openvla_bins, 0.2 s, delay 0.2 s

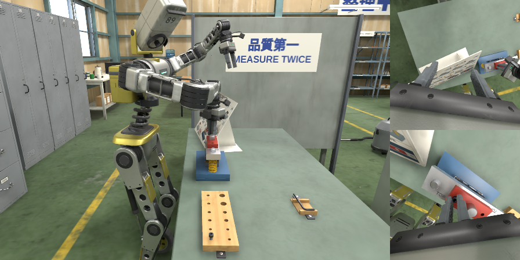R 77 14 1137, 0 95 31, 72 21 -66, 10. L 199 -344 1329, 25 95 15, -46 26 -85, 74. Base. Camera 509, 0 -95 -30

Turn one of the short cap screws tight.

128 128 128 128 193 148 1 128 128 128 128 128 128 171 128 128 128
